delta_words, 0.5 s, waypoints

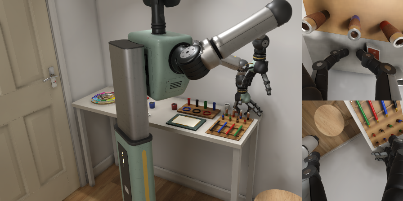R 507 524 1380, 0 100 0, -47 0 88, 126, tips 0 -75 145, 23 74 147, 0 74 147, -23 74 147. L 523 777 1630, 11 99 10, -87 4 49, 13, tips 0 16 145, 23 -102 129, 0 -15 146, -23 -102 129. Base. Camera 797, -2 38 93, 100 6 0

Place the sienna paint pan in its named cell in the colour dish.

R right 0i500500500m500500500r500500500 L up 22 near 3 tipnear 1 ccw 1 open 1t500500500i500500500m500500500r500500500 B500500500
